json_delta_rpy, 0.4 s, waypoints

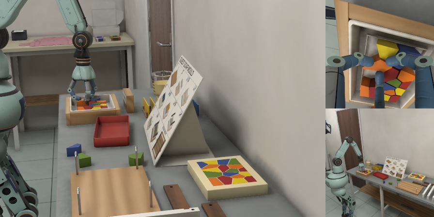R 341 -135 48, -4 -4 -100, 94 -34 -3, 26, tips 0 -21 132, 19 10 132, -19 10 132. Base. Camera 185 -2310 586, 21 94 -26, 97 -23 -3

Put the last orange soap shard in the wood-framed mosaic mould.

{"arm": {"position": {"x": -0.2, "y": 0.0, "z": 0.1}, "grip": 0.21, "thumb": {"thumb_x": 0.0, "thumb_y": -2.7, "thumb_z": 0.0}, "index": {"index_x": 1.5, "index_y": 1.0, "index_z": 0.0}, "middle": {"middle_x": -1.5, "middle_y": 1.0, "middle_z": 0.0}}, "base": {"forward": 0.0, "left": -0.1, "turn_left": 0.0}}
